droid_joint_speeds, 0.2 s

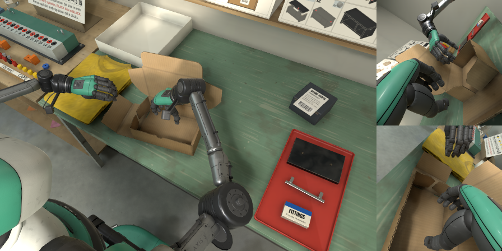R joints 70 16 -61 73 83 -73 -41, 532 53 117, 0 0 -100, 4 100 0, 71, tips 15 4 124, 21 90 125, 4 90 125, -13 90 121, -28 90 109. L joints 27 77 -38 94 161 -48 -118, 497 281 124, 48 -46 -75, -12 81 -58, 24, tips 15 -28 125, 21 -66 125, 4 -66 125, -12 -67 122, -27 -69 109. Torso joints 261. Base. Camera 141 -317 838, 45 33 -83, 51 -86 -6

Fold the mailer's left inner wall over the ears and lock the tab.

[-0.16, -0.44, 0.07, -0.38, 0.21, 0.24, -0.48, 0.26, 0.000, 0.000, 0.000, 0.000, 0.000, 0.000, 0.000, 0.000, 0.000, 0.000, 0.000, 0.000, 0.000, 0.000, 0.000, -0.95, -0.39, 0.92, -0.67, 0.16, -0.79, -0.41, 0.75, 0.000, 0.000, 0.000, 0.000, 0.000, 0.000, 0.000, 0.000, 0.000, 0.000, 0.000, 0.000, 0.000, 0.000, 0.000, -0.004, 0.000, 0.000, 0.00]
